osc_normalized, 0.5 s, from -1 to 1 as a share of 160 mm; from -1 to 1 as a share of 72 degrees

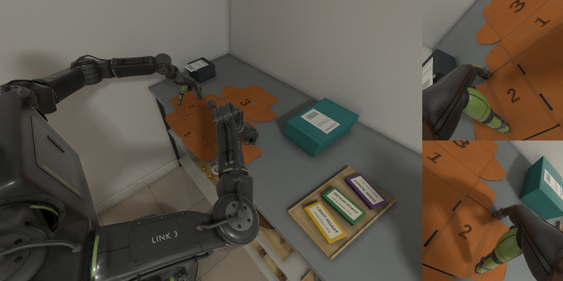R 583 -56 842, -13 1 -99, 99 -1 -13, 96, tips 15 -12 123, 23 106 124, 8 109 125, -10 40 66, -21 39 59. L 584 322 842, -12 1 -99, -99 1 12, 96, tips 15 12 123, 23 -106 124, 6 -109 125, -10 -40 66, -21 -39 60. Base. Camera 249 -404 1428, 34 56 -75, 81 -58 -7

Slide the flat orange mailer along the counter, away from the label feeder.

[-0.293, -0.334, 0.008, -0.002, 0.001, 0.004, -1.00, 0.000, 0.000, 0.000, 0.000, 0.000, 0.000, -0.006, -0.015, 0.003, 0.000, 0.000, 0.000, 0.000, 0.000, 0.000, -0.305, -0.326, 0.011, -0.001, -0.001, 0.001, -1.00, 0.000, 0.000, 0.000, 0.000, 0.000, 0.000, 0.005, 0.015, 0.001, 0.000, 0.000, 0.000, 0.000, 0.000, 0.000, 0.000, 0.000, 0.000]
